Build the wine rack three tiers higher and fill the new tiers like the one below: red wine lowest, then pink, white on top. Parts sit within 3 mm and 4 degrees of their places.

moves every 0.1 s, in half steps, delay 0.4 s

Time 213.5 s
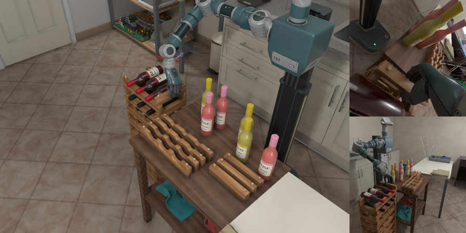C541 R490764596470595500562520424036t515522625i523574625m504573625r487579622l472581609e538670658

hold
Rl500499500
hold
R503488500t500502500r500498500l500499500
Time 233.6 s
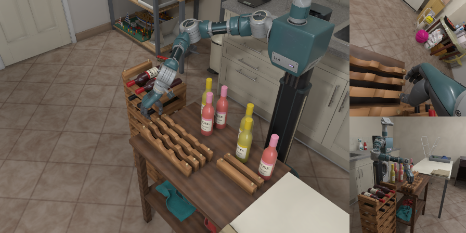C541 R472756538515598511407518466040t515519625i521574626m504574625r487574621l472576609e516689618

R530512422496476499500
R520516449497484500500
R513520473497492500500
R507514490
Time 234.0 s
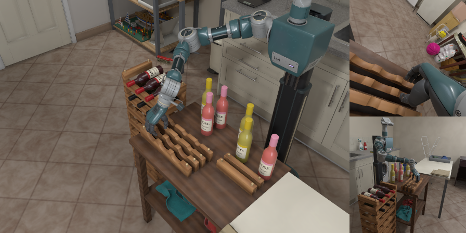C541 R479760515514598511418518446040t515519625i521574626m504574625r487574621l472576609e514692602

hold
R503498500500500500500
hold
hold
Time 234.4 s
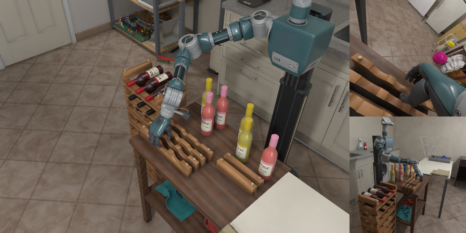C541 R483763502513599511426517435040t515519625i521574626m504574625r487574621l472576609e515695593

hold
hold
R501498501
R500498503
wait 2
R503500500
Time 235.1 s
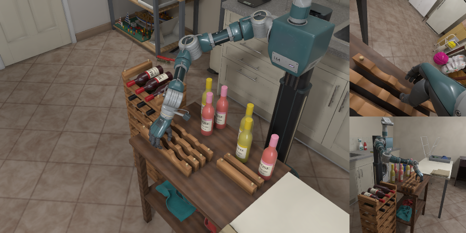C541 R483764502513599511426517435040t515519625i521574626m504574625r487574621l472576609e515696593

hold
R503500500t500506500i500495500m500496501r500495500l500495500
R503502500
R503504500t500502499i500499499m500499500
R503504500t501507498i500496499m500498499
R503504500t500501500i500499500m500498500
